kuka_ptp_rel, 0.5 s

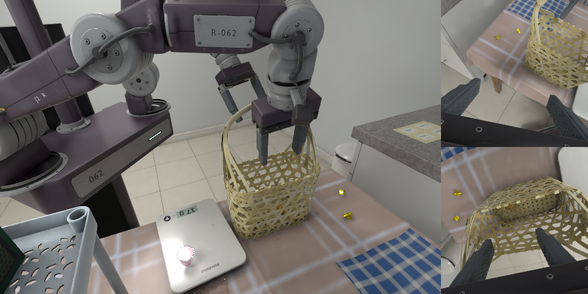R joints -22 59 35 17 83 -110, 525 80 206, -6 29 -96, -77 -62 -14, 70. L joints 34 5 137 62 33 -113, 401 266 218, 53 -22 -82, -43 -90 -4, 110. Torso joints 612. Camera 596 -344 474, -39 77 -51, 90 42 -7

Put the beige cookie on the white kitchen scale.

R: PTP_REL {A1 -1.33, A2 0.75, A3 8.04, A4 -1.10, A5 -8.47, A6 -0.94}
R: GRIP(109.7)
L: PTP_REL {A1 -0.06, A2 0.02, A3 -0.02, A4 -0.01, A5 -0.03, A6 0.05}
L: GRIP(110.0)
